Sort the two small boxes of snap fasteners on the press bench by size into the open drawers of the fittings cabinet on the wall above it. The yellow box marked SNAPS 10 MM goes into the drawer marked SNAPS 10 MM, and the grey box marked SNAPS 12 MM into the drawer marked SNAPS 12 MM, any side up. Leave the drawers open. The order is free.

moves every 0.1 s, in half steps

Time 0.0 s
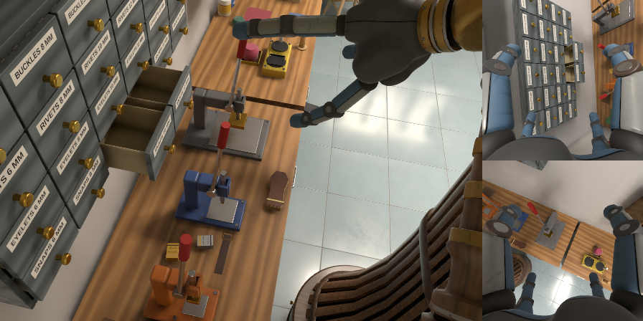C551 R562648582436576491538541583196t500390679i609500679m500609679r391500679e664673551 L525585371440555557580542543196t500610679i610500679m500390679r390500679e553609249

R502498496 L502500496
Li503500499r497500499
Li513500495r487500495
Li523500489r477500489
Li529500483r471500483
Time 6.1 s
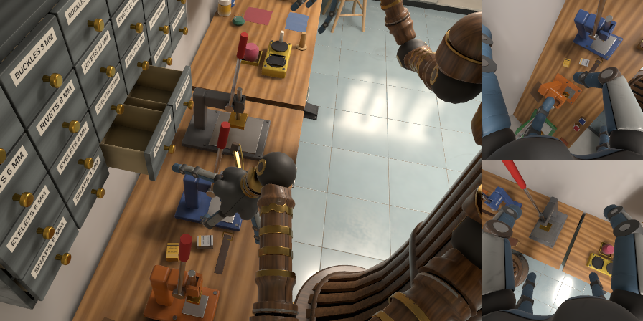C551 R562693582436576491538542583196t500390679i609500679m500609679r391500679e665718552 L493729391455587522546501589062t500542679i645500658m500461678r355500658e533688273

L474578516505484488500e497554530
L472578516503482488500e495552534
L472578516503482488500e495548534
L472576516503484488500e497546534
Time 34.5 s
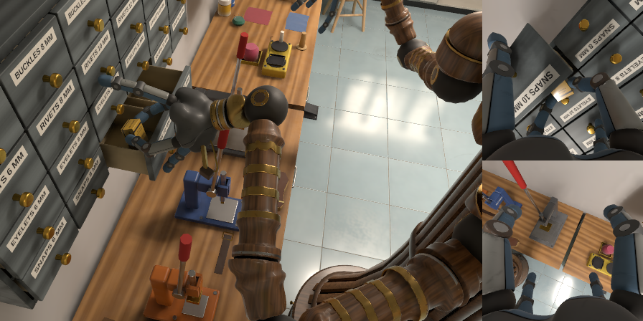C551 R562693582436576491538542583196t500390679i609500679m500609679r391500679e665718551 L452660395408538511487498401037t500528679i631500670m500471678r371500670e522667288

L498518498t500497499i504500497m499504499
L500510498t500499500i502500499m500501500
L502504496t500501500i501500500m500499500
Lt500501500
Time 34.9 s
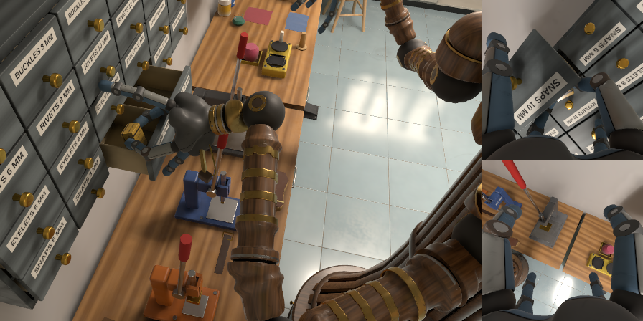C551 R562693582436576491538542583196t500390679i609500679m500609679r391500679e665718551 L451663395408538511487498401039t500529679i632500669m500470679r371500670e522669288

Lt500502499m500498499
Lt500503500m500497500
Lt500504500i506500496r494500496
L502496496i511500492r489500492
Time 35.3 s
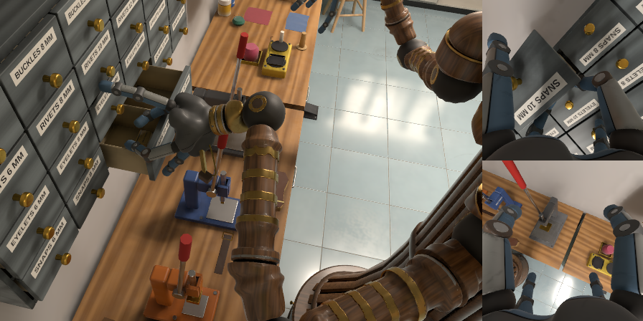C551 R562693582436576491538542583196t500390679i609500679m500609679r391500679e665718551 L451663395408538511487498401043t500531679i630500670m500468678r371500670e522669288

L504484496i511500491m500499500r488500491
L509470495r491500493
L513462491i505500496m500499500r494500495e498472502
L515460485498500498500t500503500i505500496m500497500r496500497
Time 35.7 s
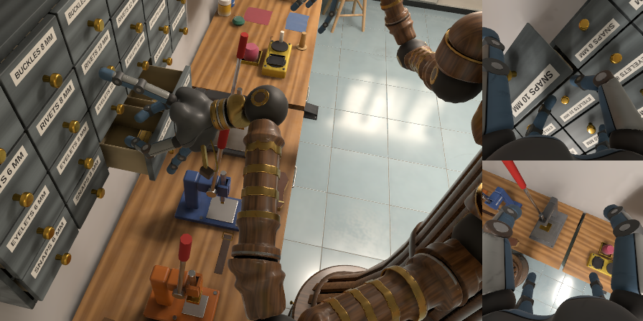C551 R562693582436576491538542583196t500390679i609500679m500609679r391500679e665718551 L452658394408538511487498401047t500533679i639500664m500467679r357500660e522666288

L525466466496502496500t500509500i505500496m500491500r497500498
L537478447495502491500t500513500i505500496m500486500
L546486436495502487500t500516500m500483500
L554486439498504484500t500517500m500482500
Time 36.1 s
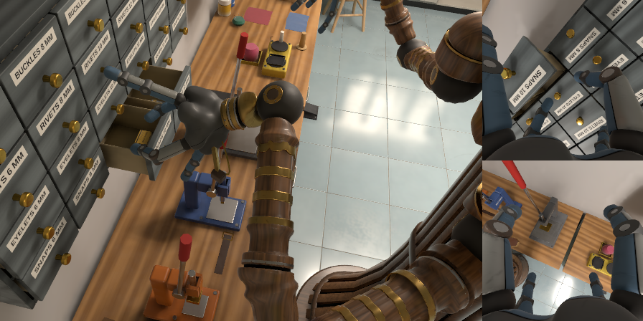C551 R562693582436576491538542583196t500390679i609500679m500609679r391500679e665718552 L460653385411544511485496401074t500547679i645500659m500454679r355500658e525662281

L556478459502504478500t500513500m500487500r499500499e514478479
L558470481504502474500t500507500e500472502
L563470490505502470500e499460506
L570474486507502467500r498500498e513440491
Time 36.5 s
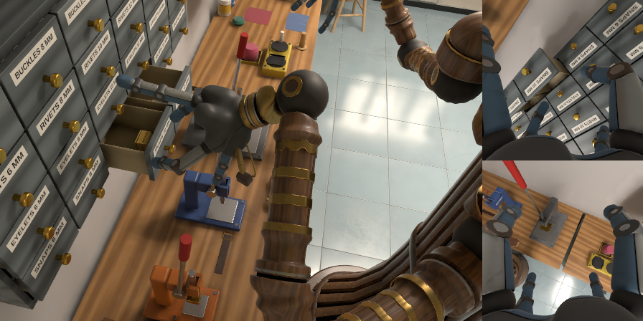C551 R562693582436576491538542583196t500390679i609500679m500609679r391500679e665718551 L473648380420559515482501402099t500560679i646500658m500441679r356500659e528657278

L566476484507502469500e524428478
L558478483507502472500e524438480
L543484486504502478500e520454484
L529488489503502486500e515468489
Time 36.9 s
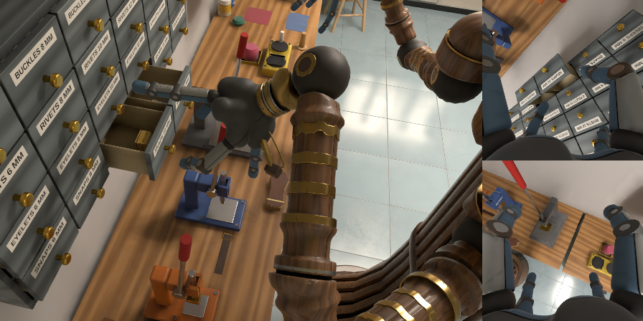C551 R562693582436576491538542583196t500390679i609500679m500609679r391500679e665718551 L485644378433572519482509402100t500560679i646500658m500441679r356500659e533643273

Le506486497
L504498498500500496500
hold
hold
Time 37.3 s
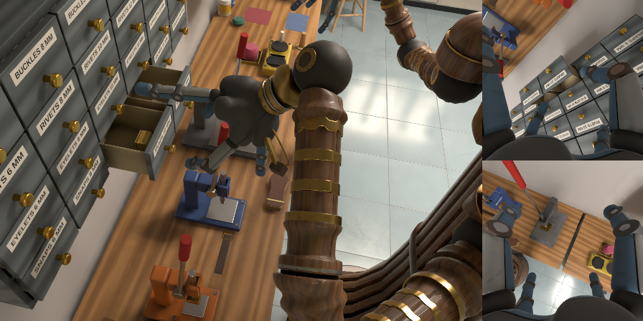C551 R562693582436576491538542583196t500390679i609500679m500609679r391500679e665718551 L487644377436574519482510402100t500560679i646500658m500441679r356500659e534641272

hold
hold
hold
hold
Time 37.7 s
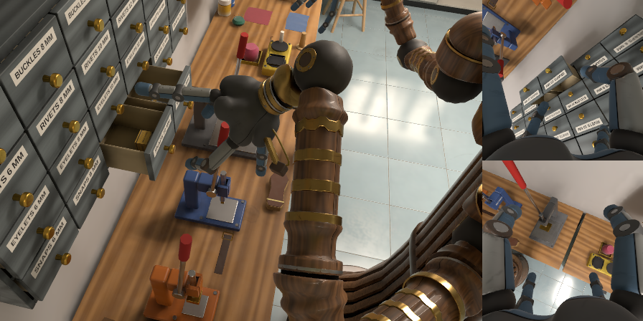C551 R562693582436576491538542583196t500390679i609500679m500609679r391500679e665718551 L487644377436574519482510402100t500560679i646500658m500441679r356500659e534641272

hold
hold
hold
hold
hold
